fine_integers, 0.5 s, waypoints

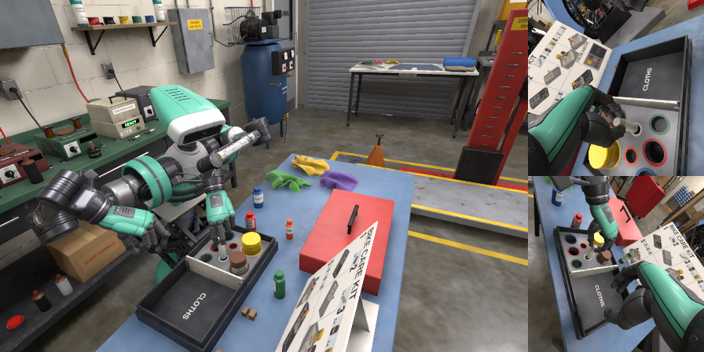R 459 -433 205, 0 0 -100, 64 77 0, 36, tips 15 22 124, 23 72 125, 6 72 125, -10 40 66, -22 39 59. L 504 -245 110, 6 0 -100, -74 67 -4, 10, tips 15 -34 124, 24 -59 125, 5 -59 125, -10 -43 56, -22 -42 51. Base. Camera 986 -666 663, -51 70 -49, 82 57 -5
45939,-43257,20544,10757,29504,76,3579,1497,2155,12422,2331,7250,12500,613,7218,12547,-972,4021,6574,-2160,3887,5918,50399,-24544,10962,-12575,28186,-378,951,1538,-3428,12387,2376,-5858,12490,535,-5899,12513,-983,-4314,5609,-2174,-4171,5079,0,0,0

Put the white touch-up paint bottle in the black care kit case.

45930,-43276,20506,10757,29504,73,3588,1497,2157,12424,2328,7256,12498,610,7224,12544,-976,3972,6506,-2100,3882,5842,50399,-24544,10362,-12576,28187,-377,0,1635,-4733,11969,2287,-5225,12329,535,-5244,12234,-1000,-4297,5596,-2064,-3994,5220,-11,0,0
